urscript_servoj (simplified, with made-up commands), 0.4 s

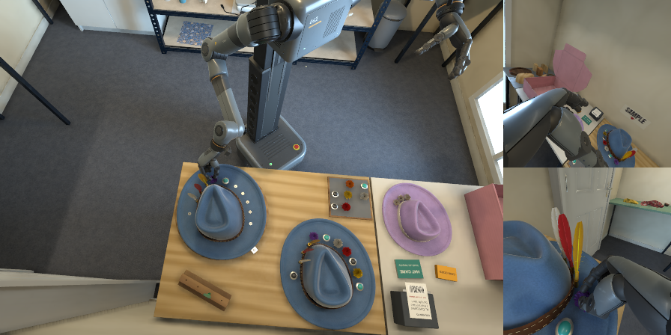R joints -46 20 14 116 -9 -61 126, 233 -587 904, 49 -11 -86, -43 -89 -13, 0, tips 17 36 123, 24 57 124, 6 44 74, -13 40 66. L joints 41 73 -6 124 -101 62 -87, 499 76 1392, 20 -83 -52, -96 -27 5, 96, tips 17 13 122, 29 -106 123, 6 -107 125, -18 -107 121. Torso joints 799. Base. Camera 638 -725 1963, -30 26 -92, 59 81 4
right: servoj([-0.8048, 0.3574, 0.2505, 2.0302, -0.1636, -1.0681, 2.1981])
right: rq_move(255)
right: set_thumb([0.017, 0.036, 0.123])
right: set_index([0.024, 0.057, 0.124])
right: set_middle([0.006, 0.044, 0.074])
right: set_ring([-0.013, 0.040, 0.066])
left: servoj([0.7071, 1.2693, -0.1056, 2.1644, -1.7700, 1.0903, -1.5120])
left: rq_move(0)
left: set_thumb([0.017, 0.013, 0.122])
left: set_index([0.029, -0.106, 0.123])
left: set_middle([0.006, -0.107, 0.125])
left: set_ring([-0.018, -0.107, 0.121])
set_torso([0.799])
set_base([0.000, 0.000, 0.0000])

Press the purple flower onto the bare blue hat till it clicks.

right: servoj([-0.7960, 0.3514, 0.2448, 2.0053, -0.1746, -1.0500, 2.2018])
right: set_thumb([0.018, 0.043, 0.120])
right: set_index([0.024, 0.049, 0.121])
right: set_middle([0.006, 0.043, 0.074])
right: set_ring([-0.013, 0.040, 0.065])
left: servoj([0.7138, 1.2674, -0.1112, 2.1640, -1.7731, 1.0924, -1.5089])
set_base([0.000, 0.000, -0.0002])
